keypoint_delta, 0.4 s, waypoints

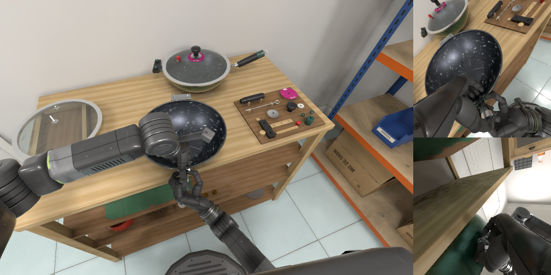R -72 571 317, -12 -61 78, -99 1 -14, 5, tips 17 32 106, 18 62 108, 7 43 74, -10 40 67, -21 39 60. L -62 546 297, 12 93 -34, 0 -35 -94, 67, tips 15 -6 124, 21 -88 126, 4 -87 125, -12 -88 122, -27 -87 110. Base. Head -10 52. Camera 630, 0 79 61, 100 0 0

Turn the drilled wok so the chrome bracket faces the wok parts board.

R501504495495500500504499501t500500500i500500500m500500500r500500500l500500500 L491446500500501504501498495t500499500i500499500m500500500r500500500l499497498 B500500500
